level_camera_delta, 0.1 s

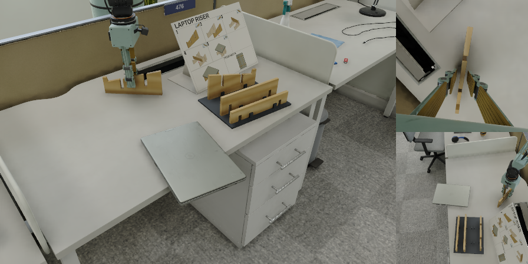R -269 651 1208, 1 100 1, -6 1 -100, 34. Camera 718, 0 61 79, 100 0 0

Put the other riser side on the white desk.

R501463499500500500500
